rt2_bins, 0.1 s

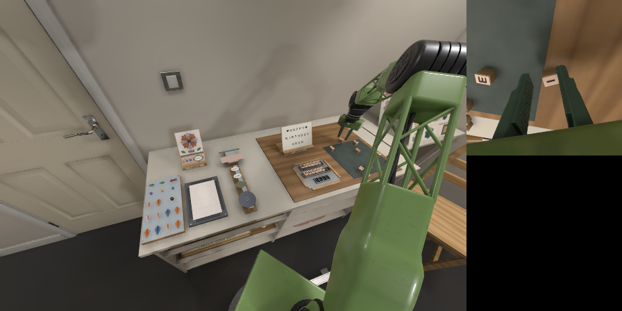R 1002 46 55, -3 -9 -100, 31 95 -9, 33. Base. Camera 8 237 687, 59 36 -73, 52 -85 0

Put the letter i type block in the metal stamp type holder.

0 134 127 126 128 128 129 174 128 128 128
